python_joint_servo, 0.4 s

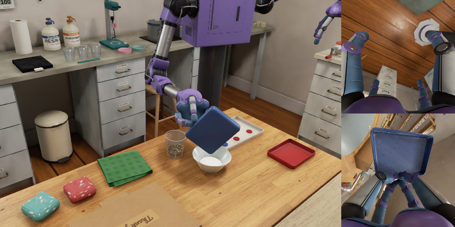R joints -2 18 101 -65 -30 103, 703 -462 175, 91 -38 15, -19 -7 98, 2, tips 0 -9 178, 8 2 180, -2 13 177, -14 1 176. L joints -1 137 118 156 -81 133, 444 406 339, 0 0 -100, 0 -100 0, 195, tips 0 110 179, 110 0 179, 0 -110 179, -110 0 179. Camera 1491 -896 687, -81 35 -47, 38 92 3
right.servo_j([-0.028, 0.317, 1.769, -1.138, -0.528, 1.795])
right.gripper.move(0.002)
right.move_thumb(0.000, -0.009, 0.178)
right.move_index(0.008, 0.002, 0.180)
right.move_middle(-0.002, 0.013, 0.177)
right.move_ring(-0.014, 0.001, 0.176)
left.servo_j([-0.024, 2.394, 2.054, 2.731, -1.420, 2.323])
left.gripper.move(0.195)
left.move_thumb(0.000, 0.110, 0.179)
left.move_index(0.110, 0.000, 0.179)
left.move_middle(0.000, -0.110, 0.179)
left.move_ring(-0.110, 0.000, 0.179)

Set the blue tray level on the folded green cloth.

right.servo_j([0.026, 0.394, 1.816, -0.479, -0.644, 1.364])
right.gripper.move(0.000)
right.move_thumb(0.000, 0.013, 0.163)
right.move_index(-0.036, 0.004, 0.140)
right.move_middle(0.013, -0.009, 0.162)
right.move_ring(0.000, -0.011, 0.168)
